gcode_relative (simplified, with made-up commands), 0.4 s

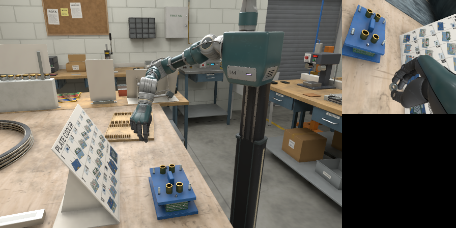R 466 -199 129, 1 0 -100, 85 53 1, 9, tips 14 33 125, 24 60 126, 6 53 125, -10 41 61, -22 41 55. Base. Camera 1042 529 545, -67 -67 -32, -71 71 0

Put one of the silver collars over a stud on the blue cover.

G91 G1 X48.0 Y80.3 Z-0.3 A-0.3 B0.1 C5.7 S0.0
